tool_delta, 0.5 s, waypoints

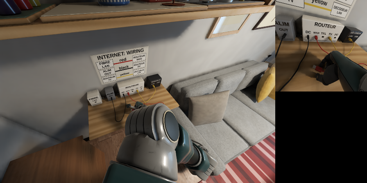R -29 675 398, -38 92 6, 16 0 99, 15, tips 15 25 124, 15 68 125, 7 44 74, -10 40 66, -22 39 60. Base. Head -75 48. Camera 690, 0 74 67, 100 0 0

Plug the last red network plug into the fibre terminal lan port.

R500500501500500500488t500508500i500492500m500500499l500500499 B500500500
